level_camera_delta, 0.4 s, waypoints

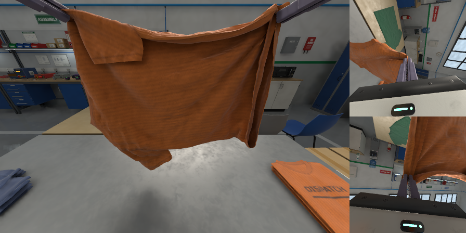R 274 -93 370, -34 31 89, -93 0 -36, 6. L -271 -95 361, 45 36 82, -1 -91 41, 3. Base. Head 0 27. Camera 560, 0 45 89, 100 0 0

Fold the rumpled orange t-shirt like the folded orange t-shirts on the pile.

R500500550500499500501 L500500550500500500497 B500500500 E500497
